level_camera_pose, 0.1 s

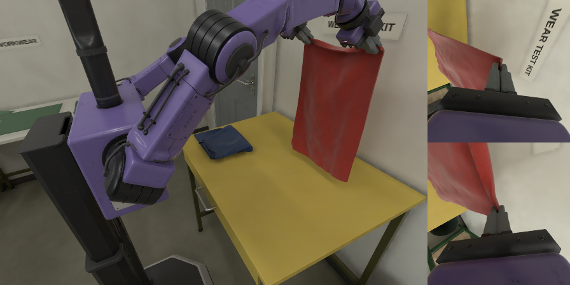R 423 135 646, 72 62 32, 57 -78 25, 4. L 326 135 869, 72 62 32, 57 -78 24, 6. Base. Camera 1502, -4 53 85, 100 8 0
R606534412572562532557422525004 L581534467572562532557422524006 B500500500

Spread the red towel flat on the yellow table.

R606534412572562532557421525002 L581534467572562532557421524008 B510500500
